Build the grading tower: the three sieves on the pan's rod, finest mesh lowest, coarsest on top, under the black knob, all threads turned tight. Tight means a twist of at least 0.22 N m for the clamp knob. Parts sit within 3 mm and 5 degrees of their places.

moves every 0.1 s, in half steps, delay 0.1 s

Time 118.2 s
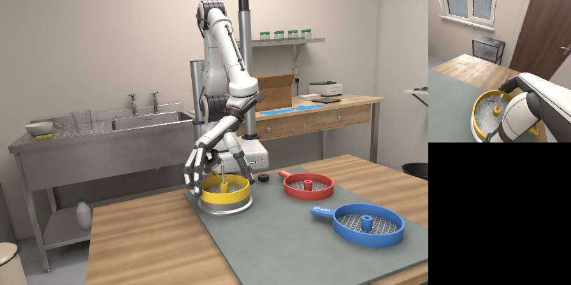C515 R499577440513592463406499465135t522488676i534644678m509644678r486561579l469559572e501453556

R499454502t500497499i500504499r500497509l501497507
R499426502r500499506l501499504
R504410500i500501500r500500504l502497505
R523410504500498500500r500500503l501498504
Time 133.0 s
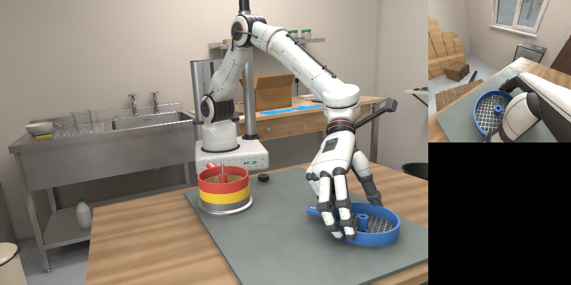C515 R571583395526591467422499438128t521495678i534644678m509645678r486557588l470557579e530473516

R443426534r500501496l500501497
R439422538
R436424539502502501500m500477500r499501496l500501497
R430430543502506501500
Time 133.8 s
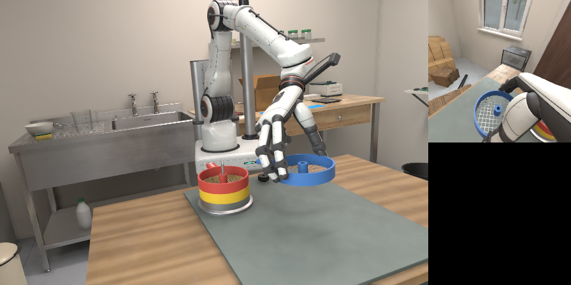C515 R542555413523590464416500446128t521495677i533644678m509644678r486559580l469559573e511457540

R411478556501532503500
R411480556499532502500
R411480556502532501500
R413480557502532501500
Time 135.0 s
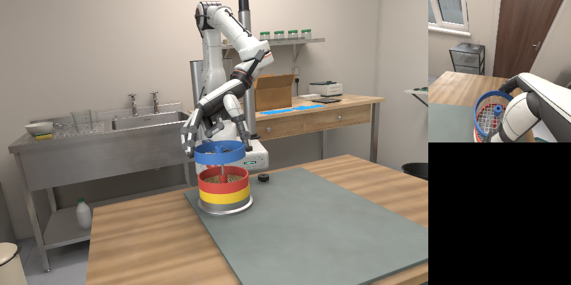C515 R498551439503590457400500494128t521494677i533643678m509644678r486560580l469560572e499452563

hold
hold
Rt501540502i498476503m501478500r499501499
R500500500
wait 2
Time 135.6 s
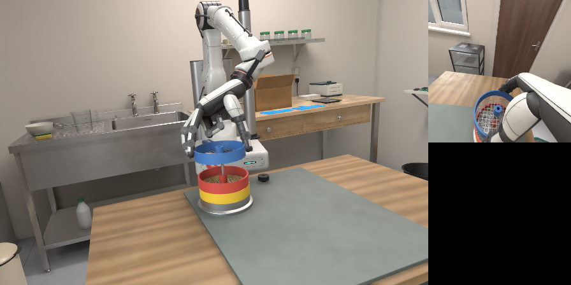C515 R498551439502591458400500494128t521494677i533643678m509644678r485561579l469560572e499452562

Rt501539502i498478503m500479500
hold
Rt502538502m500480500
R502500501502500501500t502537503
R506506501505500504500i498479504
R506514501505500504500t501536503m500481501
R504522502
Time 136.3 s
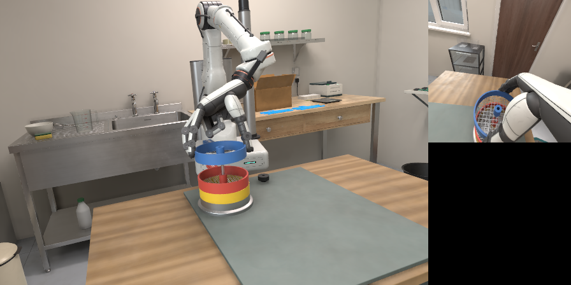C515 R499551439501591459400499494128t521493677i533643678m509643678r485561579l469560572e500452561

R499530502t502539502i498478503m500480500
R497542501t502542502i498477503m501479500
R497544501t502543502i498476503m501478500
R499532502
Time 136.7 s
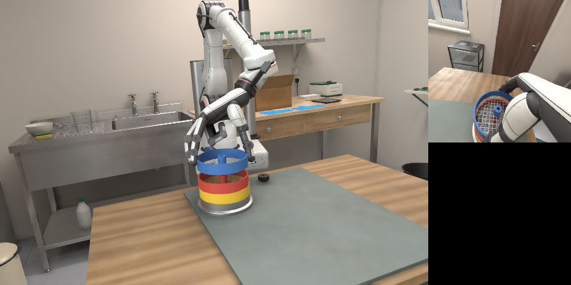C515 R499558439500592460400498494128t521494677i533643678m509643678r485561579l469560572e501453557

R498518504t502541502m500479500
R499504502i498477503
R499500502
hold
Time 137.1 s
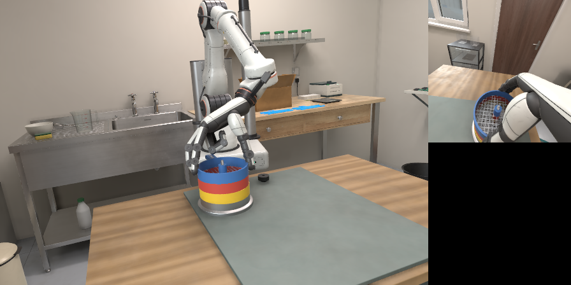C515 R499563439500592460400498495128t521494677i533643678m509643678r485561579l469560572e502453554

Rt501540502
Rt500520503i499489503m500490501
R500498500t500501500i500500501m500500501
Rt500499500i500501500m500501500
R497498501t500499500i500501500m500501500
Rt500499500i500501500m500501500
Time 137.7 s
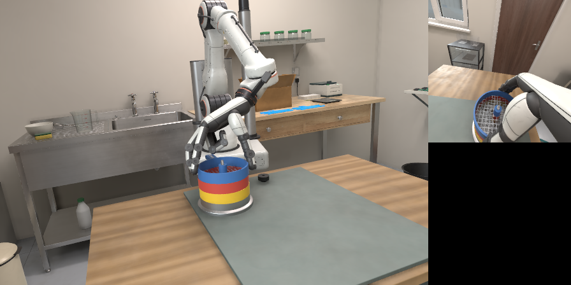C515 R499563439500592460400498495133t521491677i534645678m509645678r485561579l469560572e502453554

Rt500499500i500502500m500502500
R500492500t501495499i500503499m500504500r500500504l501497503
R500478500t501494498r500498505l500498504
R499464502t501496499m500502500r500497510l501497508
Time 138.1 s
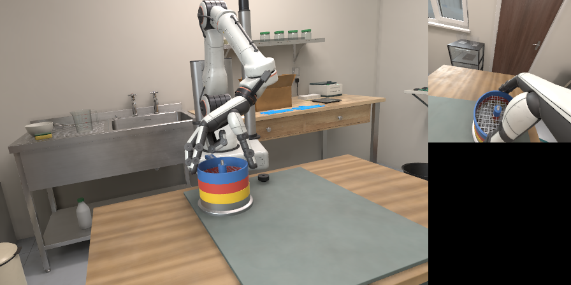C515 R499562439500592460400498494136t521487676i534647678m509649678r485560581l469558574e502453555

R499454502i500502499l501499505
R499456502r500500505
R500464500r500500503l500500502
R497478501r500500503l500500502
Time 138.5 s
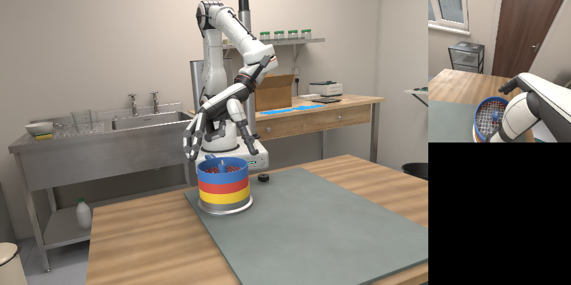C515 R499554439500592460400498494136t522484675i533644679m509650678r486558590l469556580e500452559

Rr500500503l500500502
Rr500500502l501500502
R500498500l501500502
hold
R501496503504490502500t500505501i500499499m500494499l501499501
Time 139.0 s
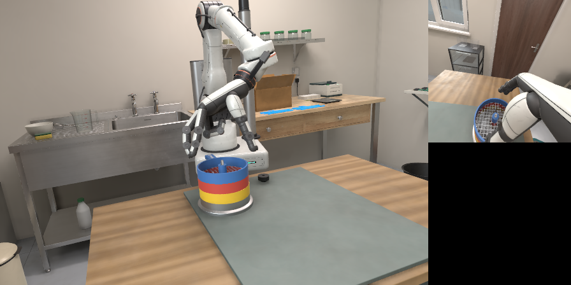C515 R499551439500592460400498494136t522485675i533643679m509650678r486558593l469556583e500452560

R506492507507476503500t500510501i500493499m500488499
R508492512511458505500t500512501i500494499m500489500
R509496513516440507500t500513500m500488500
R509498513518430508500t499512500i501494499m500487500
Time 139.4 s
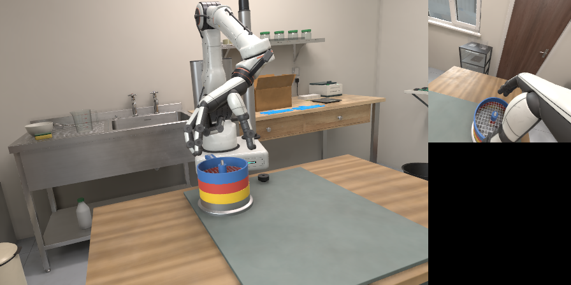C515 R501550440503593464402496482125t522492677i533636680m509641677r486557593l470555584e498452566

R512500512518430508500t499512500i501490500m500488500
R512500512516436507500t500512500i500489500m500488500
R511498509512442508500t500511500i500489500m500488500
R511500509507446508500t500510500i500489500m500488500
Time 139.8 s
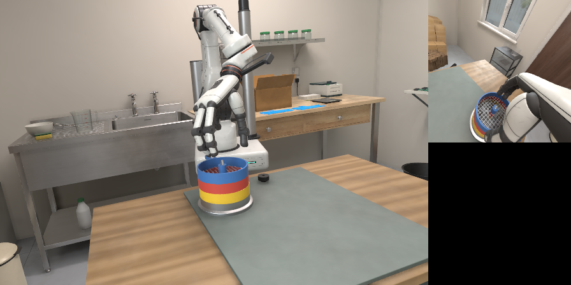C515 R504550444511598481424496435098t521508677i534627678m509626678r486557593l470555584e496453576

R511500509506450507500t500510500i500489500m500488500
R508500510506454507500t500510500i500489500m500488500
R507500510504458506500t500509500i500488500m500495500
R509500509504458506500t500507500i500495500m500495500
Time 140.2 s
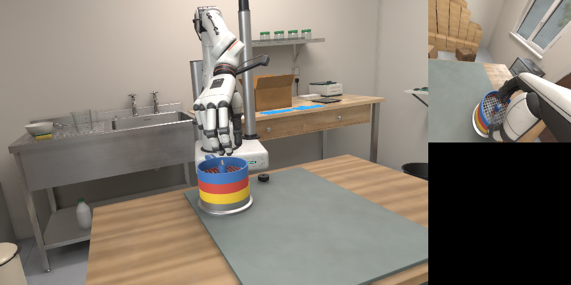C515 R506551446510599493455498411070t521521677i534613678m509610678r486557593l470555584e496454580

R509500509502460505500t500502500i500495500
R507500508502464505500t500498500i500499500m499500500
R507502508501466503500t501506499i499494499m500497499r500500499l500500499
R507502508501466503500t500502500i500499500m500499500r500500501l500500501
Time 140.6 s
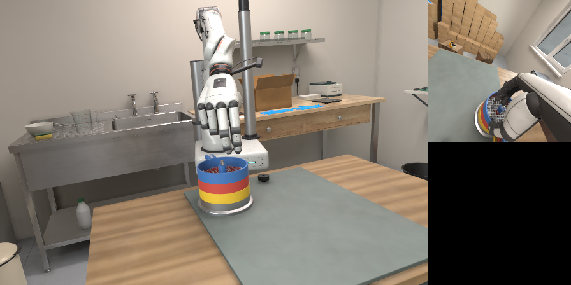C515 R508551449505600498488498401055t521527677i534604678m509604678r486557593l470555584e497454581

R507502510501466503500t500506499i500497499m500497499r500500499l500501500
R507500510501464503500t500499500i500502500m500501500r500500501l500500501
R509500509501464503500
R509500509502464501500m500501501
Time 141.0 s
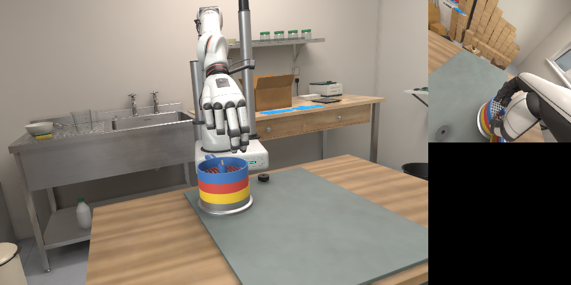C515 R510551450502600499515499401048t521532676i534601678m509602677r486557593l470556584e499454581

R508502510502460501500
R508500510502456501500
R508500510500454500500
R509502513500450500500
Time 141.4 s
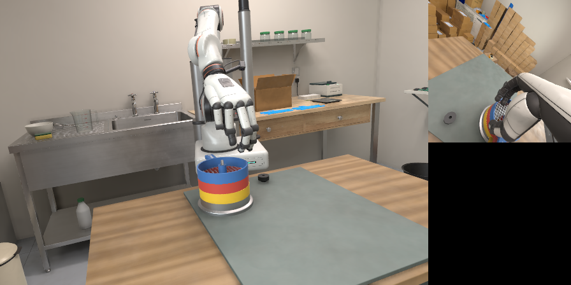C515 R512551452500600500544500410051t522530676i533603678m509603678r486557594l469555585e499453577

R511502514501444498500
R513502515503438499500
R513502515503432499500
R514504517503428497500
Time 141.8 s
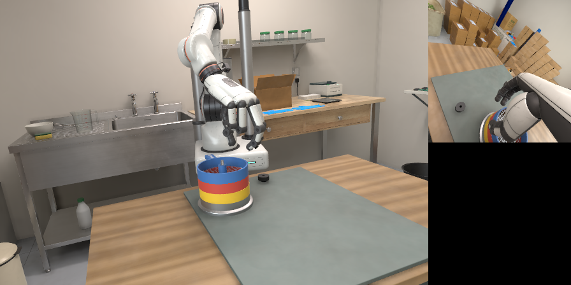C515 R514552455499600499577500437052t522530676i533603678m509603678r486557594l469555585e499452569

R515504520503420497500
R517506521504416500500
R520512524504414500500
R523526528504424500500
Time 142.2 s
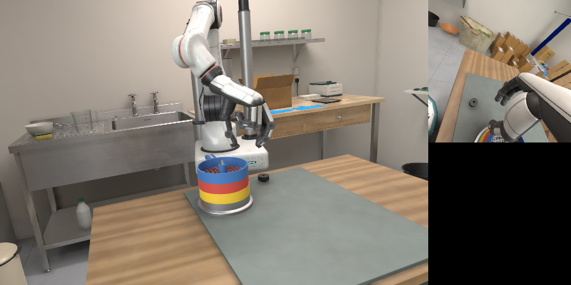C515 R518552459499600498600500491052t522530676i533603678m509603678r486557594l469555585e497453554

R527546532504440500500
R526558534504460500500
R524558530504480500500
R520556529
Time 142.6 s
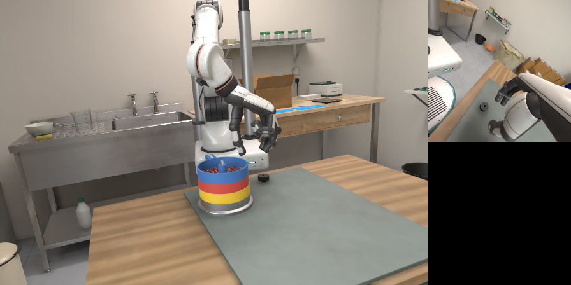C515 R524561465500600499593500536052t522530676i533603678m509603678r486557594l469555585e498455543

R519556526
R520552524
R517544521
R510530516
